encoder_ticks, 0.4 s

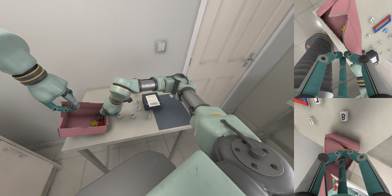R joints 79 34 -77 121 -146 94 85, 510 -49 983, 41 33 -85, -84 51 -21, 1, tips 0 -7 146, 5 4 146, -12 4 148. L joints 106 28 -82 103 -113 109 24, 484 62 1124, 13 -18 -97, 94 -29 18, 4, tips 0 11 148, 8 -5 146, -8 -5 147. Torso joints 369. Base. Camera 97 -45 1411, 63 -40 -67, -53 -85 0
2942,2434,1177,3420,384,3120,3015,1,0,-7,146,5,4,146,-12,4,148,3254,2369,1119,3218,767,3292,2319,4,0,11,148,8,-5,146,-8,-5,147,369,0,0,2048

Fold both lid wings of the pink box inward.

2948,2395,1169,3401,371,3130,3027,0,0,-4,144,3,1,144,-3,2,144,3255,2382,1117,3220,769,3292,2307,4,0,10,147,8,-5,146,-8,-5,147,369,0,0,2048
